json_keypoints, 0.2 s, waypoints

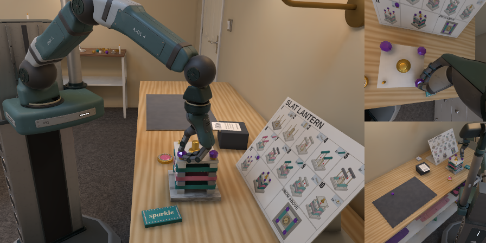R 584 201 158, -58 -17 -80, 77 22 -60, 9, tips 13 35 124, 21 60 125, 4 58 126. Base. Camera 1083 -292 545, -67 63 -39, 67 74 5
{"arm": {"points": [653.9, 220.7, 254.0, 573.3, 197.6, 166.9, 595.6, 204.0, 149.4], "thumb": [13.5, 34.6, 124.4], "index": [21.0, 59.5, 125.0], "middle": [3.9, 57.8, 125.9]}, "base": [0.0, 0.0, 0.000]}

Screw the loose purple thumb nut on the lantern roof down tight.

{"arm": {"points": [654.2, 181.9, 250.4, 576.1, 200.1, 160.6, 591.7, 196.5, 148.6], "thumb": [16.0, 43.5, 122.0], "index": [20.8, 58.1, 124.1], "middle": [4.6, 53.9, 124.6]}}
